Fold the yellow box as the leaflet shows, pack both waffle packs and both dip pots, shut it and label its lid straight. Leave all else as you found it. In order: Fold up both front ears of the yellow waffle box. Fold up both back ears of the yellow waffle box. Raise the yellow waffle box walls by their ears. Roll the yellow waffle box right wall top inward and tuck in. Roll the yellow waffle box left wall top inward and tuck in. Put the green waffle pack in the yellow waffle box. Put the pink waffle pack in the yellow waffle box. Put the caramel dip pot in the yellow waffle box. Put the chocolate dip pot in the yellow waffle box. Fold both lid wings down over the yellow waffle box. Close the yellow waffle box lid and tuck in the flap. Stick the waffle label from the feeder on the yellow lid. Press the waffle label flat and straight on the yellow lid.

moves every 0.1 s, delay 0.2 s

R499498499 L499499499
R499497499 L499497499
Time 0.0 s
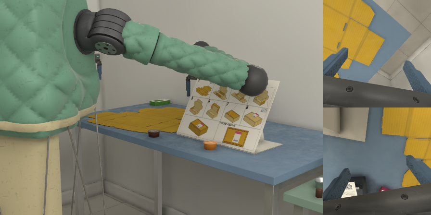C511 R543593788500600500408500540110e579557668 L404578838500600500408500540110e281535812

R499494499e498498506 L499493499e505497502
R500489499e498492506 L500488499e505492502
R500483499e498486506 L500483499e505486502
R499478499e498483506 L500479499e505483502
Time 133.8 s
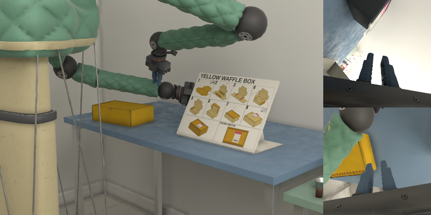C511 R491575775493589544574535443016e572505655 L555595798597512480519409538016e378558807

hold
R499499500 L500498501
L499498502
R498499500
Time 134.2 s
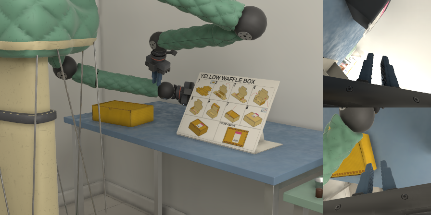C511 R491575775493589544574535443016e572504654 L556595798597512480519409538016e379558807

hold
hold
hold
L502501499500500500520
L506504498
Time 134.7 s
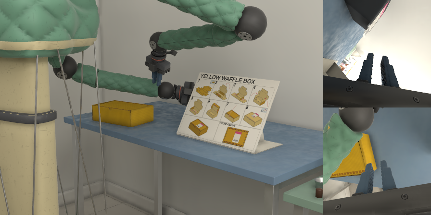C511 R491575776493589544574535443016e572505655 L556595799597512480519409538016e379558807

L513509497
L518514497
L521516496
L521517497
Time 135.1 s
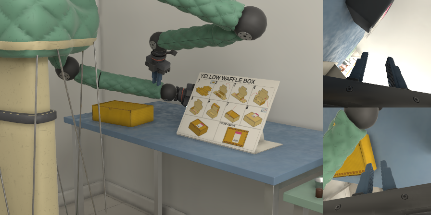C511 R491575776493589544574535443016e572505654 L560598798597512480519410538036e382559804

L519514496
L519510496
L516506497500500500500
L516503496
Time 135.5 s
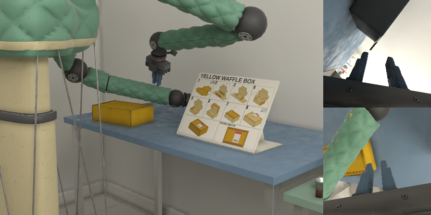C511 R491575776493589544574535443016e572505655 L569605796597512480519410538036e393561795

L514501496
L514498496
L510495498
L507492498
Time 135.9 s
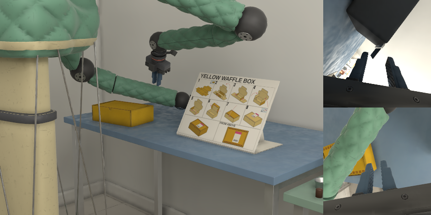C511 R491575776493589544574535443016e572505655 L576607795597512480519410538036e402559789

L502494500
hold
hold
hold
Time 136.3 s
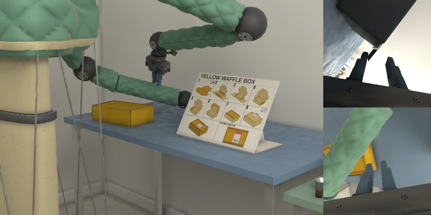C511 R491575776493589544574535443016e572505655 L579606795597512480519410538036e406558789

hold
hold
L498498499
L497498499
hold
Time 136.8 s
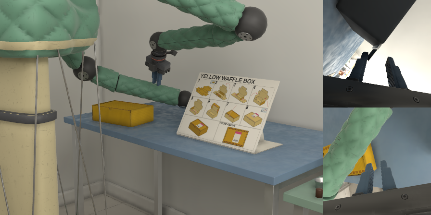C511 R491575776493589544574535443016e572505655 L579606795597512480519410538036e406558789

hold
hold
L499498500500500500464
hold
hold
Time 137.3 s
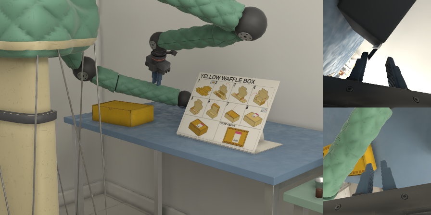C511 R491575776493589544574535443016e572505655 L578606794597512480519410538036e405558789

hold
hold
hold
hold
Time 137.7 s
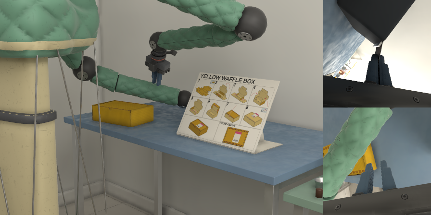C511 R491575775493589544574535443016e572505655 L578605794597512479519410538000e406558789

hold
hold
L497497499
L494494496
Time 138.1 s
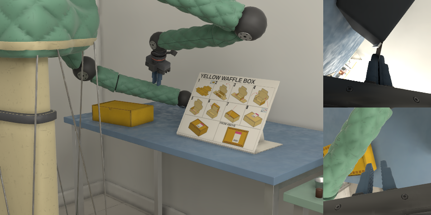C511 R491575776493589544574535443016e572505655 L578605794597512480519409538000e406558789

L486484492
L478473492
L471462498
L467457503500500499500
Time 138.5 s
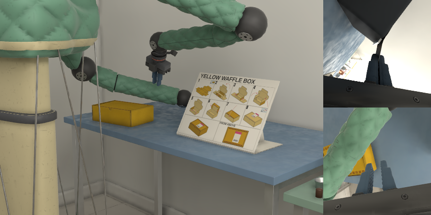C511 R491575776493589544574535443016e572505655 L577603793597512480519410538000e402558791

L459464507
L451477507
L445486509501501500500
L443491508
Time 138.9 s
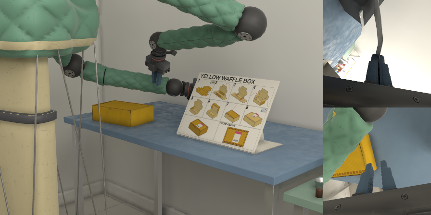C511 R491575776493589544574535443016e572505655 L564589793597512481519410538000e386555807

L444493509502501499500
L442495509502501499500
L444494508502501499500
L445495508502501499500
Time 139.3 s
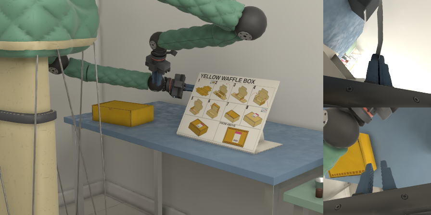C511 R491575776493589544574535443016e572505654 L541585797597513480519409537000e364553818

L443496509502501499500
L443496509502502499500
R498499500 L445496508502502499500
R497501502 L444497508503501499500
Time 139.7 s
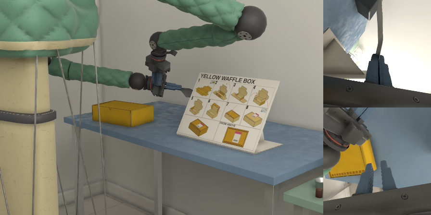C511 R491575776493589544574535443016e572504654 L518584800597513480519408534000e341551822

R493505511499499501500 L444497508
R487511522498498504500 L444497508502501499500
R481518536497496508500 L443498509502501499500
R475523545496494512500 L443498509502501499500
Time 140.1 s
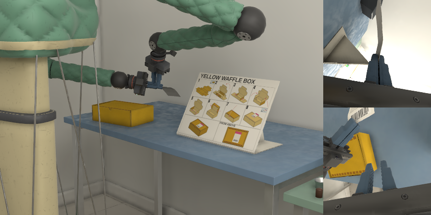C511 R490576777492590544574535443016e572506656 L495582804597513479519407530000e319549821

R473525550495493514500 L445499509502501500500
R472526551494493515500 L444499508502501500500
R475523546495494513500 L445499508502501499500
R480519540496496509500 L443501505
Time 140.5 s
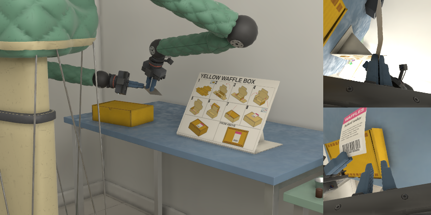C511 R481586794475589537573543446016e568513674 L472582807597513478519406527000e297544817

R488512524498498504500 L450505505
R492506511 L459513504497501502500
R498502502 L478522502489501508500
L493528501480500515500
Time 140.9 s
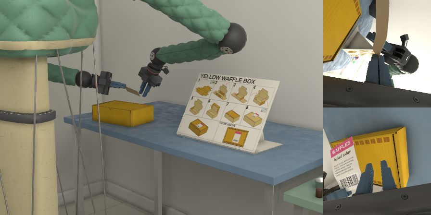C511 R472594811461587529570549448016e562520691 L450584811597513478519405526000e277539808

L500528499476500519500
L498522496477500518500
L497512497485500512500
hold
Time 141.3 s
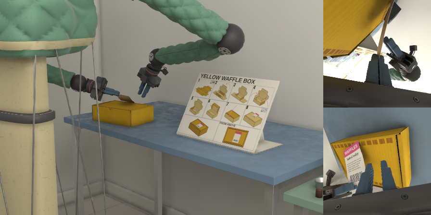C511 R472595811461587530570549448016e561520692 L445594811593523473534418546000e278531817

R499497498
L499498497
L500499498
R501499499500500501500
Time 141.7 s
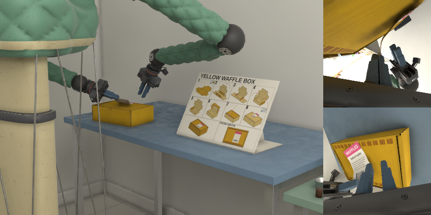C511 R472595812461587530570549448016e561520692 L444597811591529470542429557000e280526823

L502499498
L503500497
L503500497
hold
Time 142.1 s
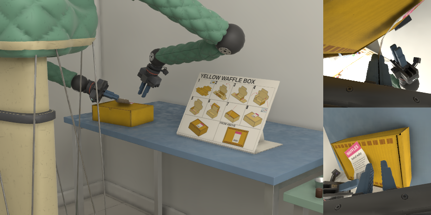C511 R472595812460587530569550448016e562520692 L444597811591529470542429557000e280526823

hold
L500497499500501501500
L500493499500502501500
L500488499501503500500
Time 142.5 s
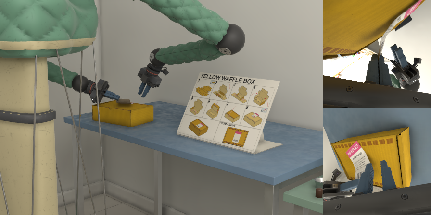C511 R472595812460587530569550448016e562520692 L444598810591529470542429557000e281526823

L499489498502507500500
L498492498503511500500
L498495498503514500500
L498497497503515499500
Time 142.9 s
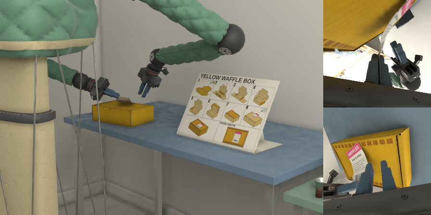C511 R472595812460587530569550448016e562520692 L444595810589530465545429554000e282522827

L498498497504516499500
L498499497504516500500
L499498497504515500500
L498499498503514500500
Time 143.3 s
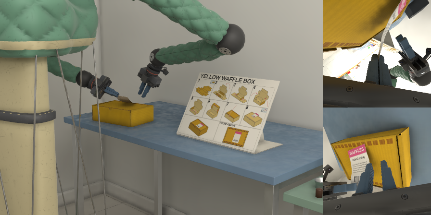C511 R472595812460587530569550448016e562520692 L443594810580531449554426540000e287518833

L498502497502510500500
L498505497502506500500
L499507496
L499507497
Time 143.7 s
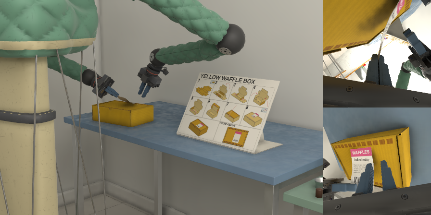C511 R472595812460587530569550448016e562520692 L442594809570534437560424526000e293516837

L499504497
hold
L500499499
hold
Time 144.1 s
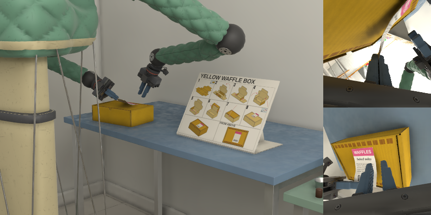C511 R472595812460587530569550448016e562520692 L442597808568534435561424524000e294518836

hold
hold
L499498499
hold
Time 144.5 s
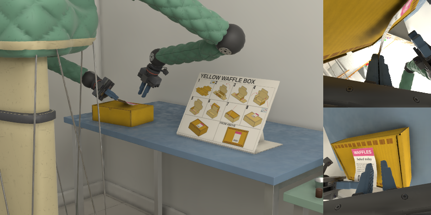C511 R472595812460587530569550448016e562520692 L442597808568534436561424524000e294518836

L499498499
hold
hold
R495501502
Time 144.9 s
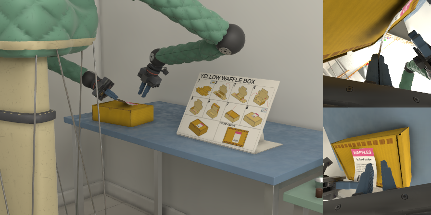C511 R472595812460587530569550448016e562520692 L442597808568534436561424524000e293517836

R489503507
R481506513
R477509518e485511529
R471510521
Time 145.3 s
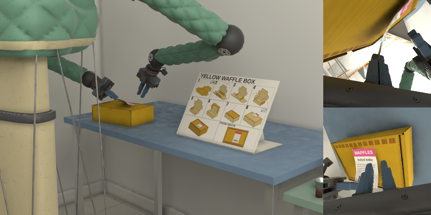C511 R470595813460587530569550448016e560522694 L442597808568534436561424524000e293517836

R472510521
R477511516
R485511510
R492511504
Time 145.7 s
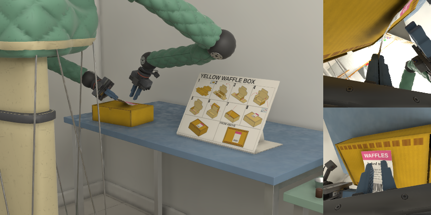C511 R459600822460587529569550448016e554526705 L442597809568534436561424524000e293517836

R498511501
R501508499
R501504499
R501503499
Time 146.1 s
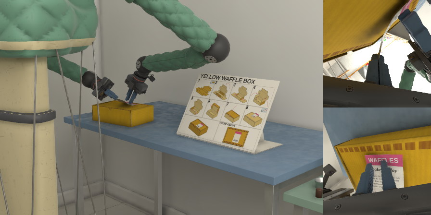C511 R455605825460587530569550448016e550530708 L442597808568534436561424524000e293517837

R501503499
hold
hold
L500498499500500500514
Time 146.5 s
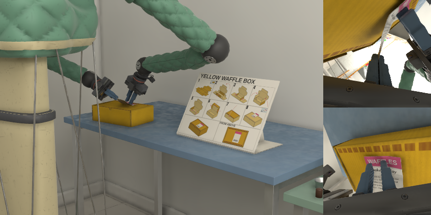C511 R455606825460587530569550448016e550530708 L442597809569534436560424524000e293517836

hold
hold
L500499498
hold
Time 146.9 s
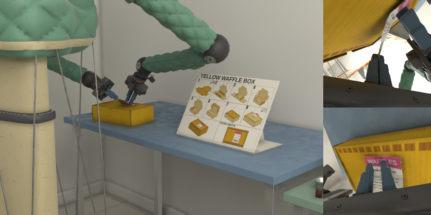C511 R455606825460587530569550448015e550530708 L442597809569534436560424524004e293518836

hold
L500498500
L499498501
L495496504
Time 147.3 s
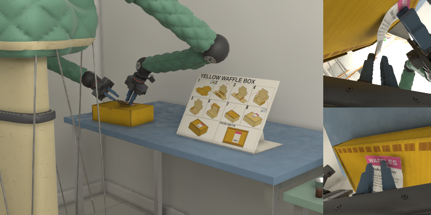C511 R455606825460587530569550448016e550530708 L442597808569534436560424524014e293518836

L490494507
L486491512
L485490514
R500500497 L484487515
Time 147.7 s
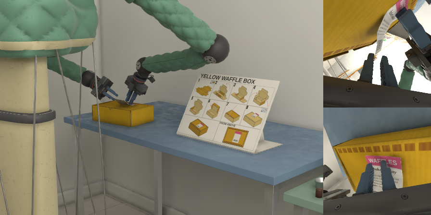C511 R455606825460587530569550448016e550530709 L439596810569534436560424524014e291516836

R499496494500501500500 L483482516
R496492490 L481476517
R493490486 L481472516
R490493483 L482471513
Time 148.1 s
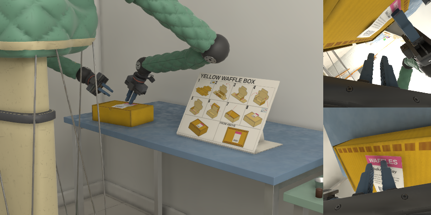C511 R455605824460587530569550448016e550530708 L433591817569534436560424524014e285511836

R488500482 L486474511
R490506485 L491480507
R496510492 L497491503
R500508497 L500497500
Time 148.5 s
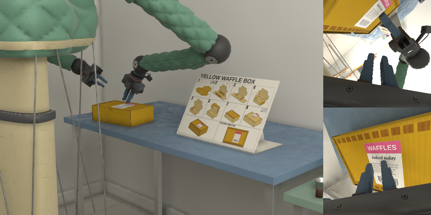C511 R451603818460587530569550447016e550531705 L425580823569534436560424524014e278503836

R500503498
R498498496
R495492493
R492490488
